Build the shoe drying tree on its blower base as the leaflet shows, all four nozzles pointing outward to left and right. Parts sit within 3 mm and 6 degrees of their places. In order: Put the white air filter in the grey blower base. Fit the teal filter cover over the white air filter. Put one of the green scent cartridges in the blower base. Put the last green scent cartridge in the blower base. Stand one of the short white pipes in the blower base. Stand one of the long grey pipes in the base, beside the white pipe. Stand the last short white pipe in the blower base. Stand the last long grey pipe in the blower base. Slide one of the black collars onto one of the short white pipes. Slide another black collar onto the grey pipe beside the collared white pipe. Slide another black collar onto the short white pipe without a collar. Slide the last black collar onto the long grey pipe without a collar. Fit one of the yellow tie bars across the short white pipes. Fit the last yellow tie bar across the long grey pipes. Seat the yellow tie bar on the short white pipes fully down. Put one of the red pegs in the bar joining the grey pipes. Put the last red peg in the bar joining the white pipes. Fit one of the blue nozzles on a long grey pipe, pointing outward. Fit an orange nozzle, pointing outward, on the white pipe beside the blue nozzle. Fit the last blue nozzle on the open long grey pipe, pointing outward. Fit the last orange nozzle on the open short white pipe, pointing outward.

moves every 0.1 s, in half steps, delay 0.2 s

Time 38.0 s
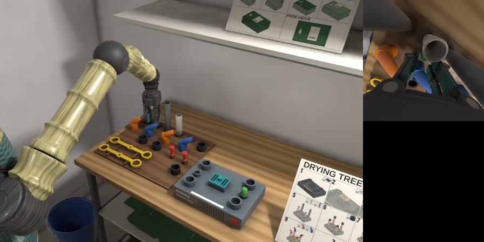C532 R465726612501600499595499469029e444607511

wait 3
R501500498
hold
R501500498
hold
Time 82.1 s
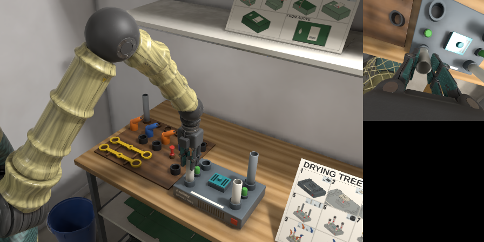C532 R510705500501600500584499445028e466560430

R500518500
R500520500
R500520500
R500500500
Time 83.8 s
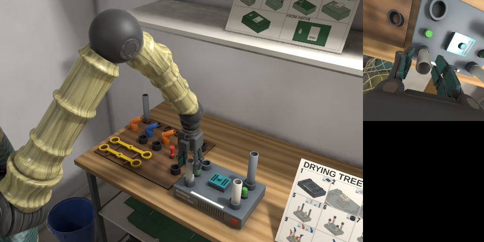C532 R510707500501600500584500445052e466561430

R499450502
R493448515
R485452532
R474458560
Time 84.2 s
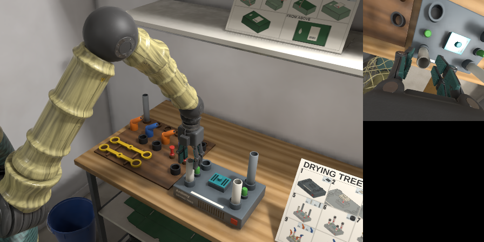C532 R510699500501600500584500445052e463558427

R463462585
R454468605
R450474618e478508574
R449482623e480514581
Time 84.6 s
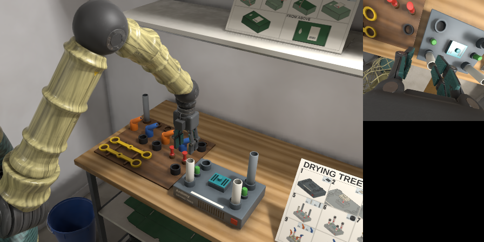C532 R504690515501600500584499445052e456556436

R449486623e478518584
R446488623e476522585
R446492623
R449496623
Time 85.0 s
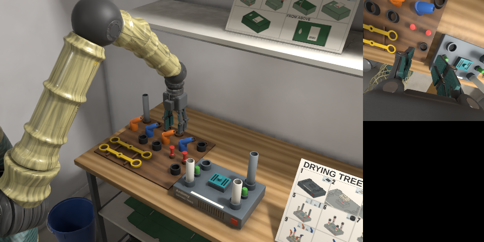C532 R493686541501600499584499445052e451560454

R448498624
R448498624
R448500624500500500500
R448504624
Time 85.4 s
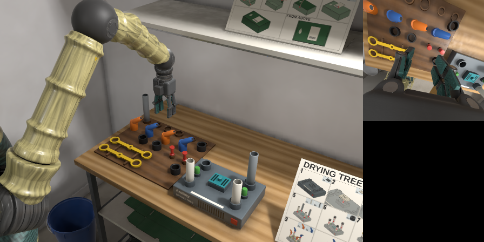C532 R481685568501600499584499445052e444567474

R448506624
R450508621
R449510623
R452514620
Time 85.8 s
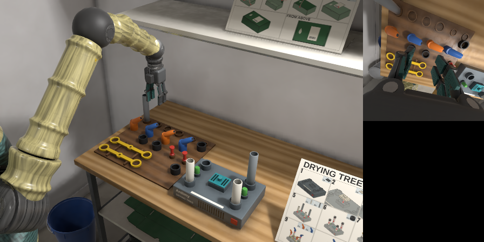C532 R470686595501600498584498445052e437580494

R454518614
R460520598
R467522580
R477524560
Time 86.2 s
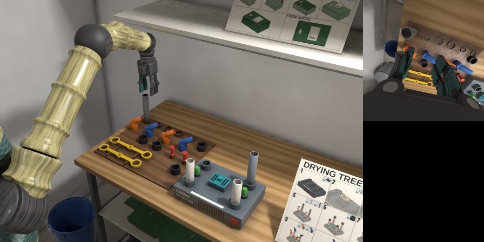C532 R459689621501600498584499445052e431598511

R487528539
R496526520
R500522506
R501512498
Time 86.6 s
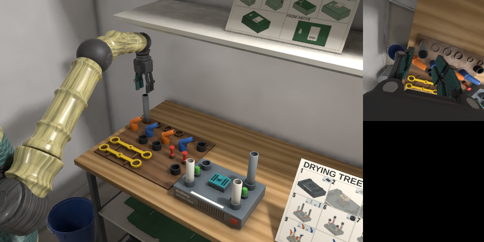C532 R454694632501600499584499445052e429610519

hold
R501500498
hold
hold
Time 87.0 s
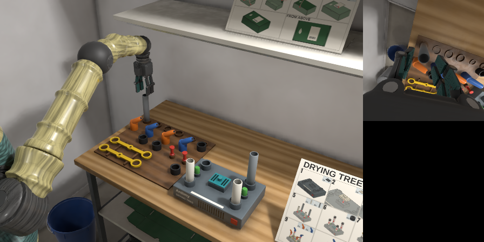C532 R454697632501600499584499445052e429610519

hold
R500510500
R500522500
R501542498
R501556498e511518502
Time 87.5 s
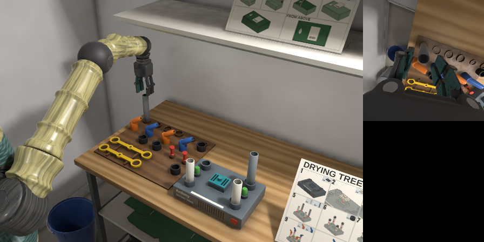C532 R454699632501600499584499445052e429611519

R498558499
R500552500
R498538499
R498522499
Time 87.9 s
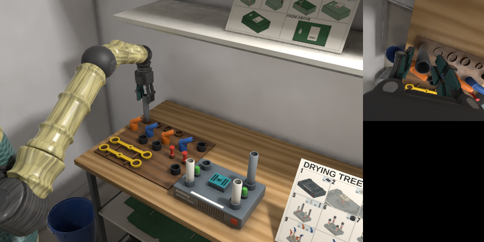C532 R454711632501600499584499445052e431615521

R500508500
hold
hold
hold
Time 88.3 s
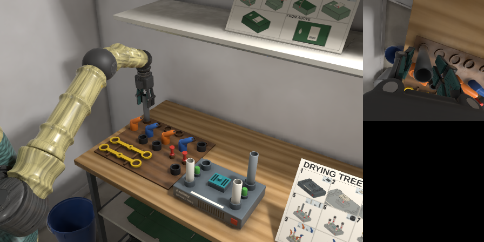C532 R454714632501600499584499445052e431617521

hold
R500500500500500500465
R500500500
hold
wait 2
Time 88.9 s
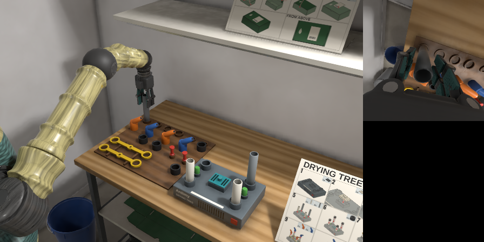C532 R454714632501600499584499445029e431617521

hold
R500494500
R498484499
R498466499
R500446500
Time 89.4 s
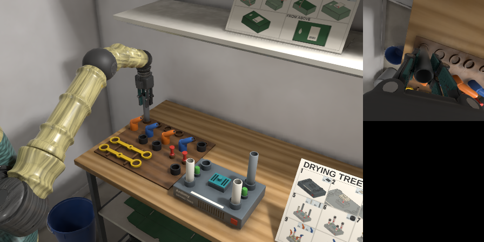C532 R454714632501600499584499445028e431616521

R504434493
R506432478
R511434457
R521436433
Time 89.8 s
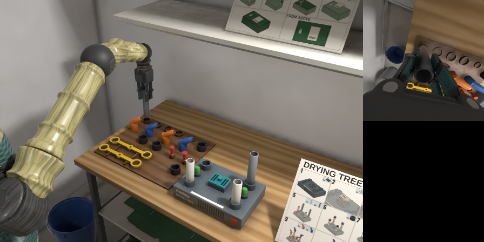C532 R455702631501600500584499445028e431608518

R530442410
R539452394
R544462388
R549470386
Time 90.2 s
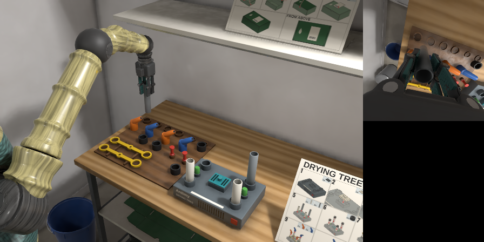C532 R460689615501600500584499445028e434588503

R553476387e535434414
R559480387
R564486386
R566490390
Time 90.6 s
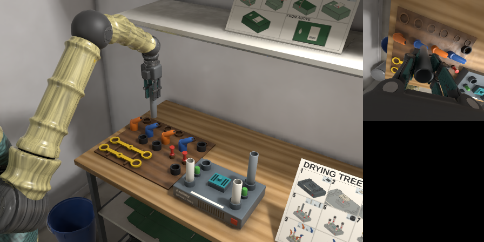C532 R471683591501600500584499445028e441573484

R571494394
R574496397
R578500398
R581502401
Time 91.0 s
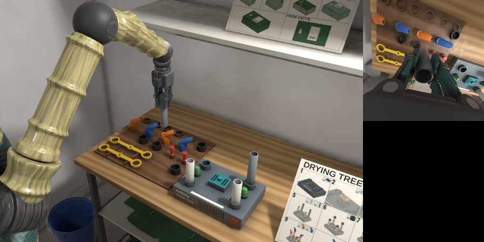C532 R486682567501600500584499445028e449565467

R585506405e549492429
R586510407
R587514412
R584514422
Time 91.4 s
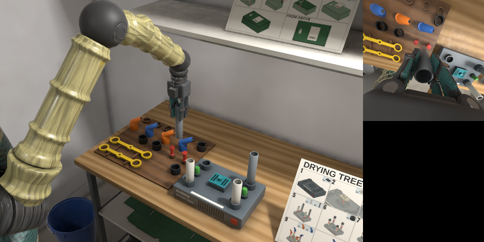C532 R504682545501600500584499445028e459563452

R575518432
R563522446
R547524461501500498500
R530526478
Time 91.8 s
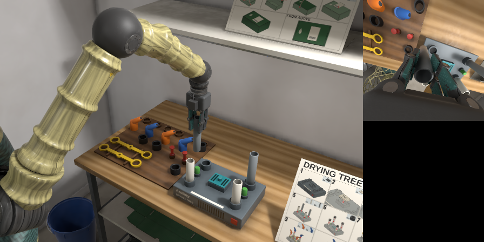C532 R521686529500600499584500445028e468565442

R515526486
R504520495498500499500
R500512500
R499504502
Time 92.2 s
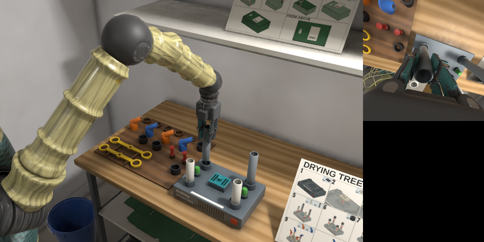C532 R527693524501600500584499445028e471567442

hold
hold
hold
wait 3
R497498500
